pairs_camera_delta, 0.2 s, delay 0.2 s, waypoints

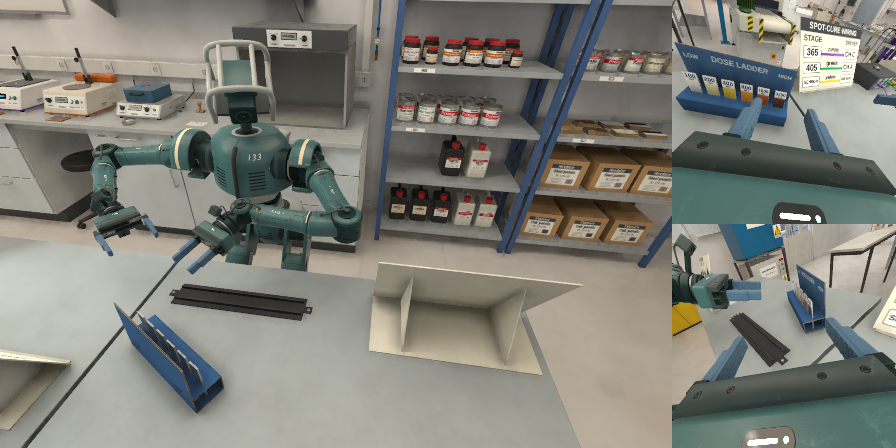R -571 50 937, 69 58 -43, -70 39 -59, 110. L -389 101 861, -59 66 -47, -79 -36 50, 60. Base. Camera 751, 2 -82 -57

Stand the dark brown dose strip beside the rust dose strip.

done
